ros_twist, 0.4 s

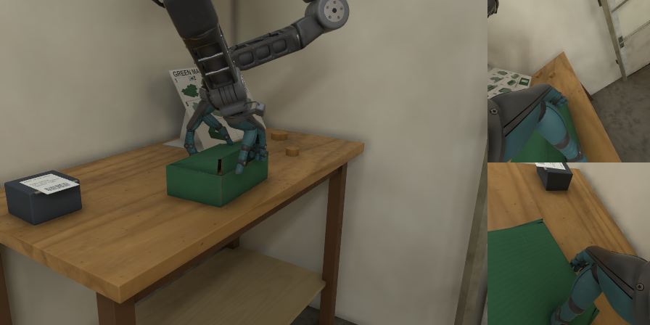R 84 -53 88, -38 -22 -90, 77 46 -44, 90, tips 16 -6 124, 21 99 125, 4 100 125, -13 100 122. L -82 3 94, 4 0 -100, -12 99 0, 96, tips 15 13 123, 21 -105 124, 4 -107 125, -14 -107 121. Base. Camera -665 870 419, 55 -78 -30, -82 -57 1

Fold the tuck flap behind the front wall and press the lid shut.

right_twist: {linear: {x: 0.000, y: 0.000, z: 0.000}, angular: {x: 0.00, y: 0.00, z: 0.00}}
right_gripper: {position: 0.075}
right_thumb: {thumb_x: 0.000, thumb_y: 0.000, thumb_z: 0.000}
right_index: {index_x: 0.000, index_y: 0.000, index_z: 0.000}
right_middle: {middle_x: 0.000, middle_y: 0.000, middle_z: 0.000}
right_ring: {ring_x: 0.000, ring_y: 0.000, ring_z: 0.000}
left_twist: {linear: {x: -0.014, y: -0.001, z: 0.003}, angular: {x: 0.00, y: 0.00, z: 0.00}}
left_gripper: {position: 0.081}
left_thumb: {thumb_x: -0.001, thumb_y: -0.029, thumb_z: 0.005}
left_index: {index_x: 0.000, index_y: 0.031, index_z: 0.002}
left_middle: {middle_x: 0.000, middle_y: 0.030, middle_z: 0.000}
left_ring: {ring_x: 0.007, ring_y: 0.033, ring_z: 0.000}
cmd_vel: {linear: {x: 0.000, y: 0.000}, angular: {z: 0.000}}
